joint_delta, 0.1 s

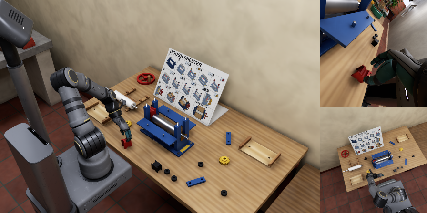R joints -84 38 -48 123 2 58 134, 309 107 872, 0 0 -100, -17 -99 0, 40, tips 13 13 105, 18 65 106, 3 66 105. Torso joints 573. Base. Camera -374 -853 2015, 54 55 -64, 70 -71 -3

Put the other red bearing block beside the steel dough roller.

R520527521496518474495499t499500500i500500500m500500500 B500500500
